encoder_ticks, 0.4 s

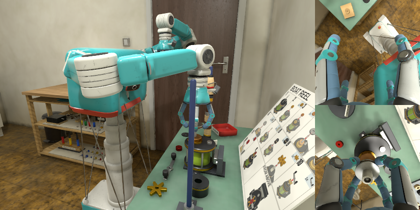R joints 75 61 -58 99 -90 97 -44, 486 -274 147, -1 -1 -100, 12 -99 1, 44, tips 0 -29 123, 28 0 124, 0 28 124, -29 0 124. L joints 107 44 -54 122 -59 100 17, 275 84 307, 0 0 -100, 0 -100 0, 126, tips 0 73 123, 73 0 123, 0 -73 123, -73 0 123. Torso joints 351. Base. Camera 560 -841 372, -33 91 -27, 94 33 -2
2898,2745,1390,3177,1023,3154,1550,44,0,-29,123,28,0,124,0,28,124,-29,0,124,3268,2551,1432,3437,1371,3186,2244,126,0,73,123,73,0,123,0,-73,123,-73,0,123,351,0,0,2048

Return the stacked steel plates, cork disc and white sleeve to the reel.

2895,2744,1388,3177,1018,3151,1357,29,0,-27,122,24,-1,122,0,25,123,-25,-1,122,3268,2551,1432,3437,1371,3186,2244,126,0,73,123,73,0,123,0,-73,123,-73,0,123,351,0,0,2048
